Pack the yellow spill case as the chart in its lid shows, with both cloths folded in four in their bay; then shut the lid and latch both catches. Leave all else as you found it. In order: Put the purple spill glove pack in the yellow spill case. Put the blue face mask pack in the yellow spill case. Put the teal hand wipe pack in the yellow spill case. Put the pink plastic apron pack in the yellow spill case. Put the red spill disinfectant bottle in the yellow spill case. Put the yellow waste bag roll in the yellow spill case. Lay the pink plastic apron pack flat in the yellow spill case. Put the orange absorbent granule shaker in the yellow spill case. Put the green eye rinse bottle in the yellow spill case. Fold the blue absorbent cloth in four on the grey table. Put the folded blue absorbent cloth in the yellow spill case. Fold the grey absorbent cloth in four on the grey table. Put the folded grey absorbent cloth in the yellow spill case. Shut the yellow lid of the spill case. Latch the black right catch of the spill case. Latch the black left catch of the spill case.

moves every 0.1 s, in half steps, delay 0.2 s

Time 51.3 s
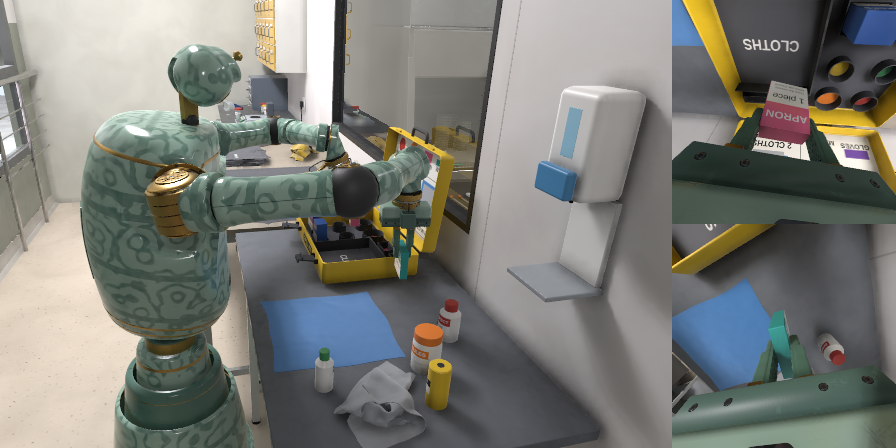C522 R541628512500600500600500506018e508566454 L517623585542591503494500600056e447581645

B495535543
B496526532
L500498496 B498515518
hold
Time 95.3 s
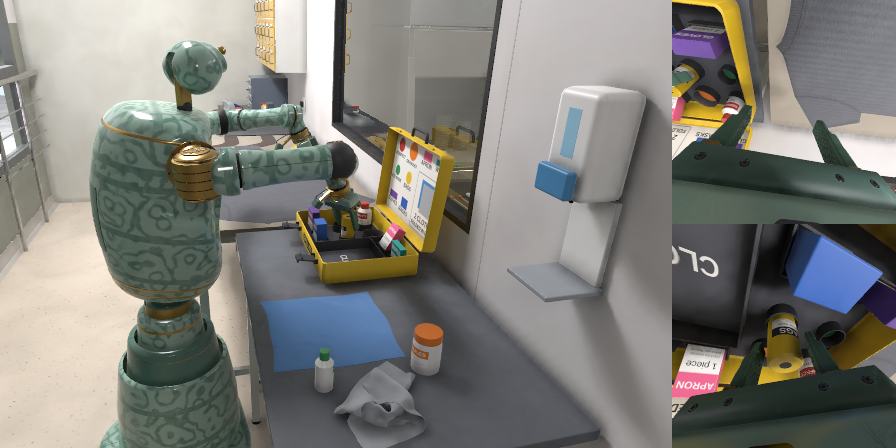C522 R512651613523594527425500566056e501575530 L485623668542591506487500599086e396586692

R494460493
R494446493
R495442491
R504448486497504501500
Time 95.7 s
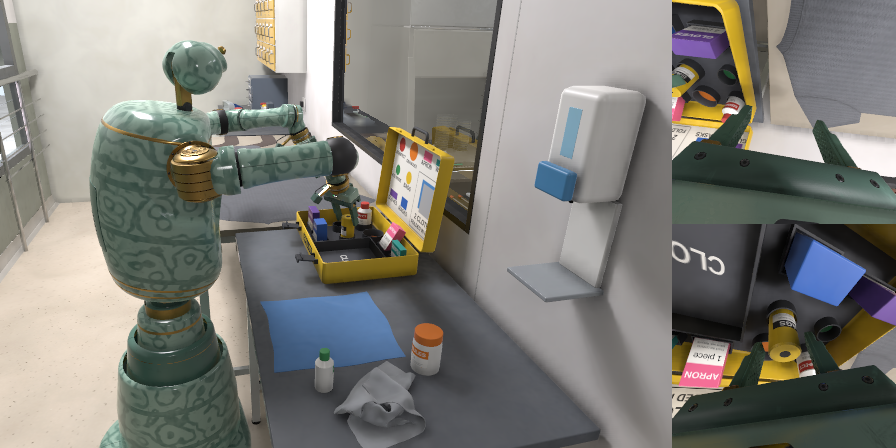C522 R511646612523594527425500566056e502571528 L485623668542591506487500599086e396586692

R516458483496510505504
R535474478497520507500
R552488474497526507504
R560496471494530508500
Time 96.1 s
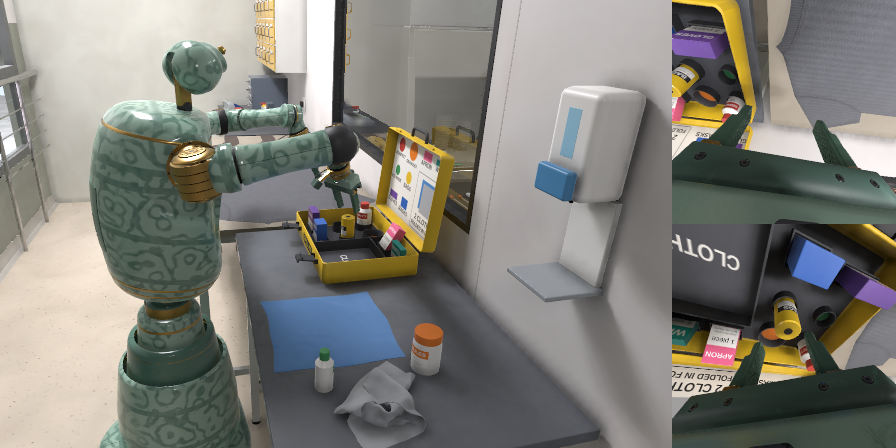C522 R512635609523594525427500568060e501564525 L485623668542591506487500599086e396586692

R560496471494530508503
R560496471494530508500
R562496472494530508504
R560496471495530507500
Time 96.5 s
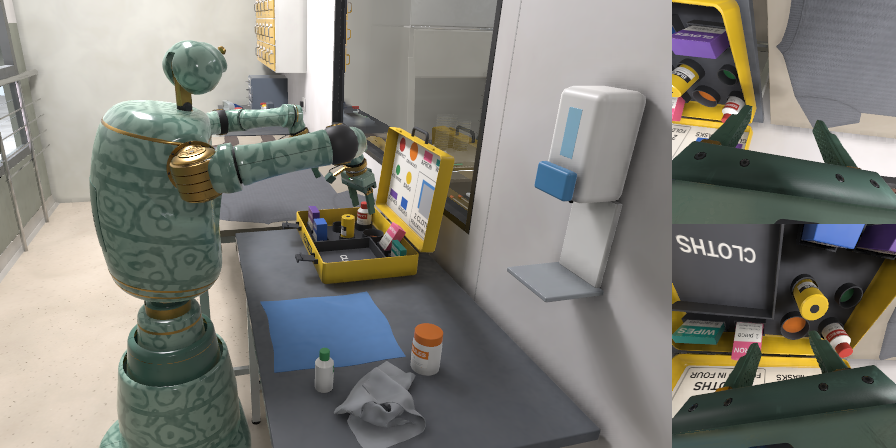C522 R524633603521596517443498582067e502564524 L485623668542591506487500599086e396586692

R557496472495530507500
R549496475495526507500
R542496478496520505503
R530498485497514503500
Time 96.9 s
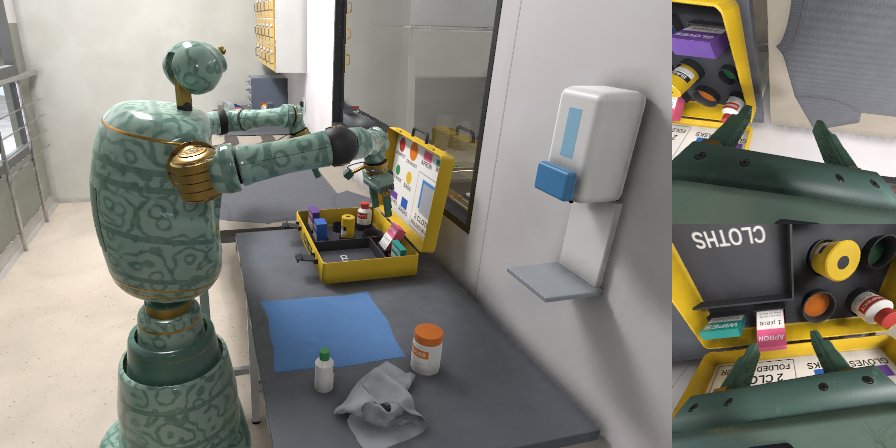C522 R538633597517598508463499593071e501566527 L485623668542591506487500599086e396586692

R518498493497510501500
R508498497
R501498498
hold
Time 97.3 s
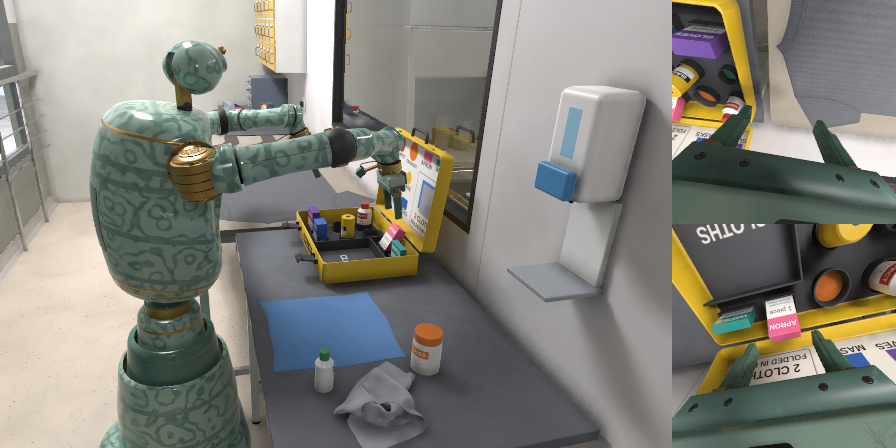C522 R545632594515599504475500597074e500567530 L485623668542591506487500599086e396586692

hold
R500508500
R502516501
R506528502
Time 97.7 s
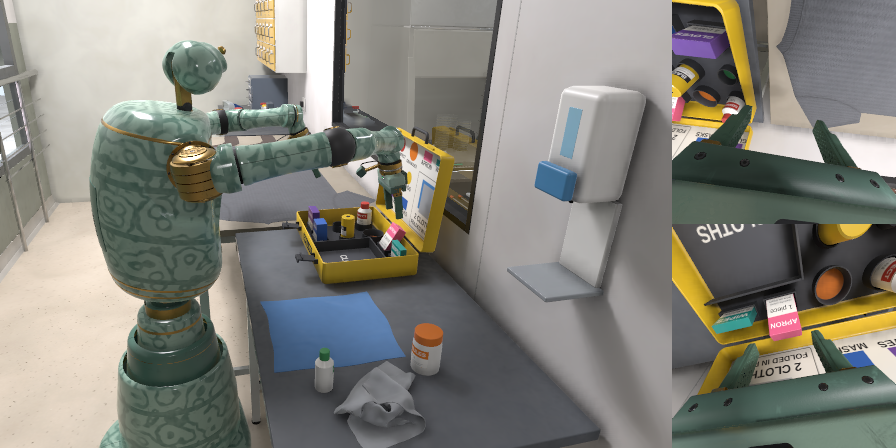C522 R545632594515599503475500597074e500567530 L485623668542591506487500599086e396586692

R507538503
R506542502
R506538500
R504534500
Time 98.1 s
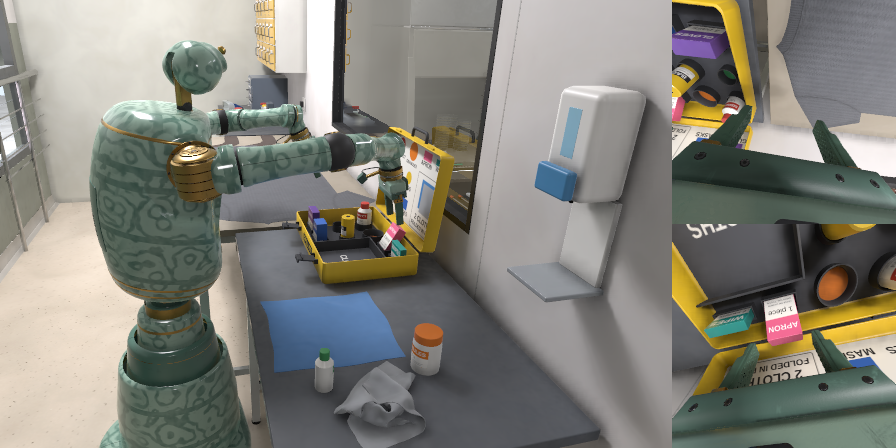C522 R546638595515599503475500597074e500571532 L485623668542591506487500599086e396586692

R504528502
R502520501
R502510501
hold
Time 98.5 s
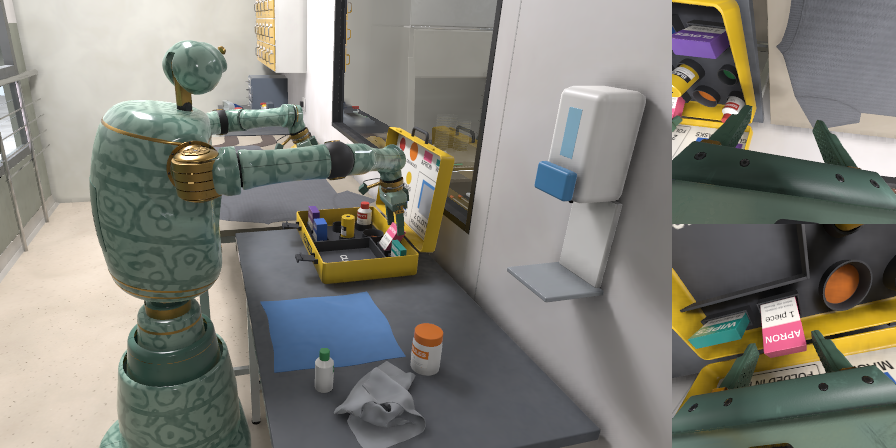C522 R547646595515599503475501597074e500576534 L485623668542591506487500599086e396586692

hold
hold
R499500497502500501494
hold
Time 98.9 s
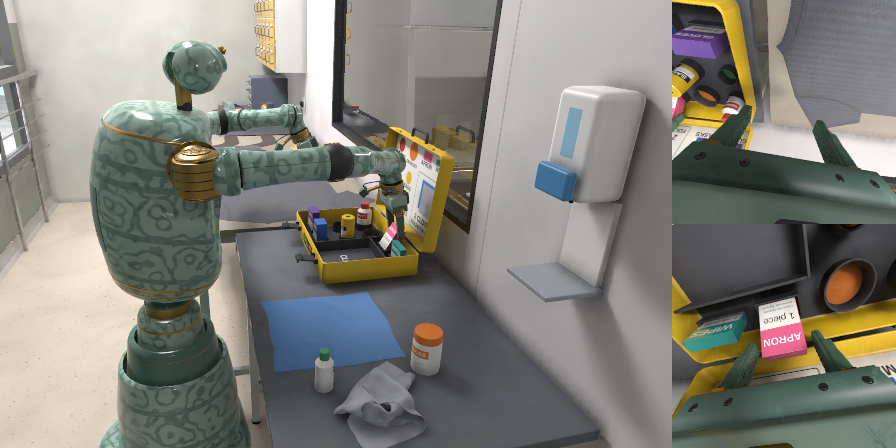C522 R548648595515599503475500597074e500577534 L485623668542591506487500599086e396586692

R498498499500500500494
hold
R500498500500500500494
hold
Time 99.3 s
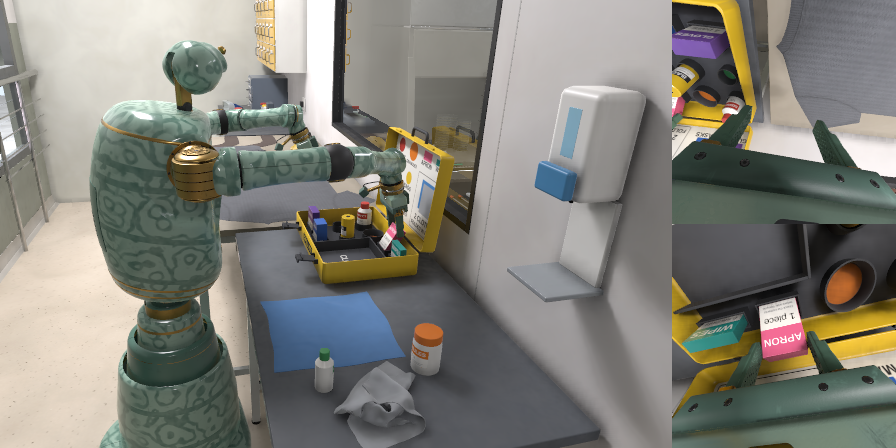C522 R548648595515599504475500597062e500577534 L485623668542591506487500599086e396586692

R498500499500500500494
hold
R498500499500500500494
hold
hold
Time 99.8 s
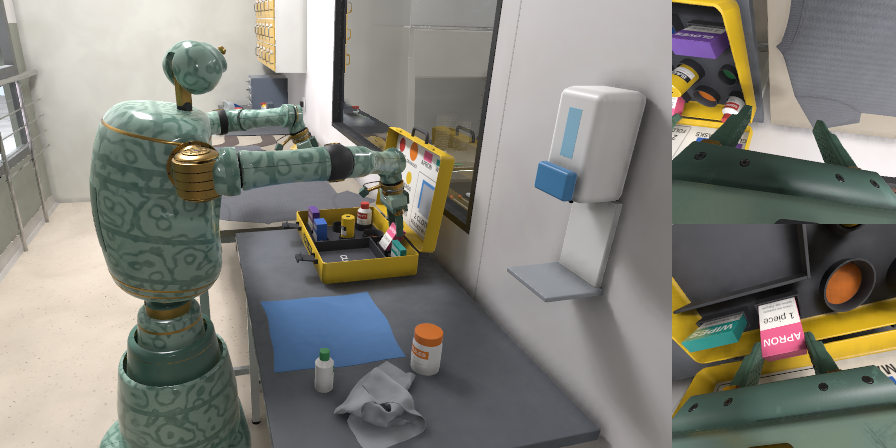C522 R548648595515599504475500597055e500577534 L485623668542591506487500599086e396586692

hold
R498496499
R498490499
R498480499
R500474500
R498474499500500494500
R496480498502500490500
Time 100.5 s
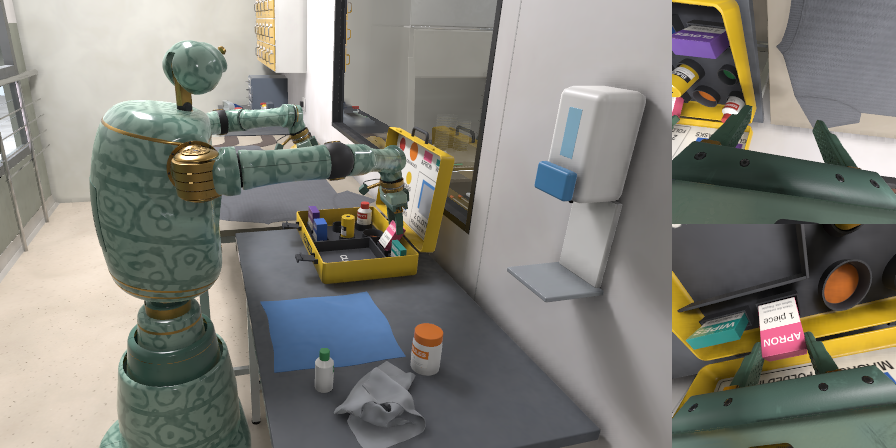C522 R548645595515599504475500597055e500576534 L485623668542591506487500599086e396586692

R494486498504500486500
R493492497505500483500
R490496498507500479500
R489494500507500479500
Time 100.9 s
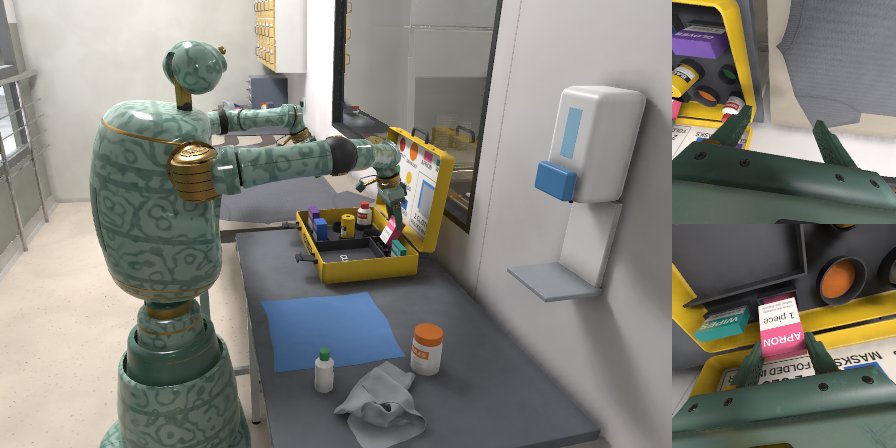C522 R547642595523597506475500597055e501572530 L485623668542591506487500599086e396586692

R488496497504500480500
R488498497504500480500
R490498498507498479500e505498478
R490500498507498479500
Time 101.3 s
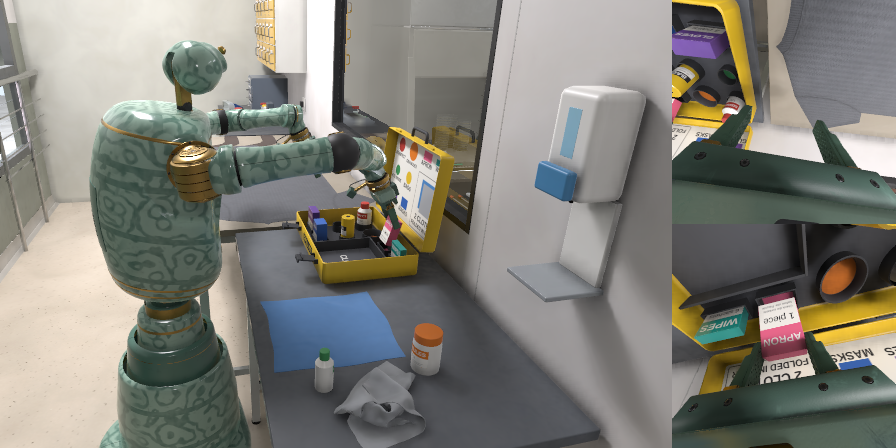C522 R545641594538592510475500597055e503569523 L485623668542591506487500599086e396586692

R488502497506500481500
R488502497504500480500
R490500498504500480500
R493500497504502484500
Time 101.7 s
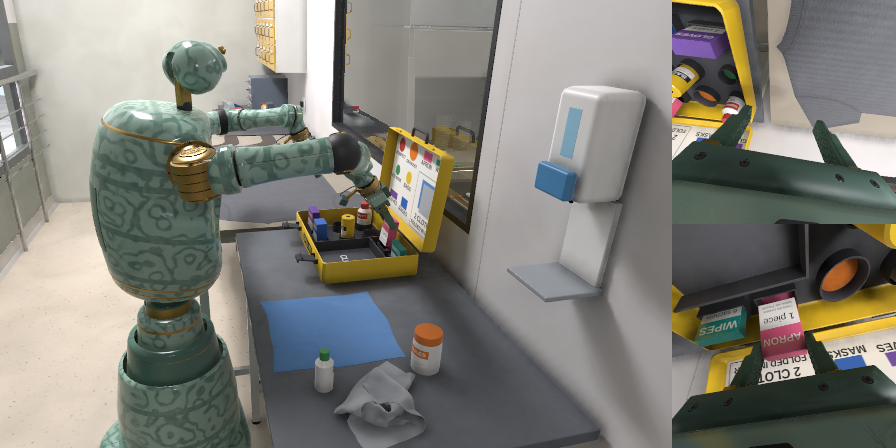C522 R543641594552584514474500597055e503568520 L485623668542591506487500599086e396586692

R494500498502500490500
R496500498500500494500
R496498498502500496500
hold
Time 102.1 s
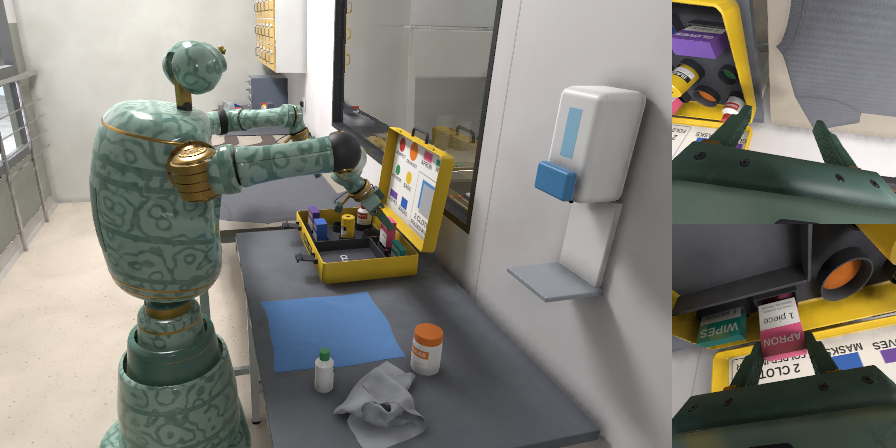C522 R541642594561578516475500597055e503567519 L485623668542591506487500599086e396586692

hold
hold
R500500500
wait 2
R498500499
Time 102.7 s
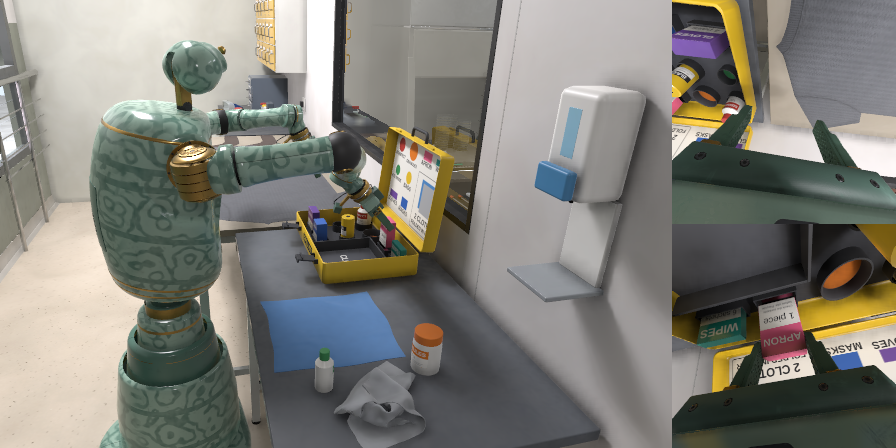C522 R541642593561577516475500597055e503567519 L485623668542591506487500599086e396586692

R498504499
R498508499
R500514500
R500518500
R498518499
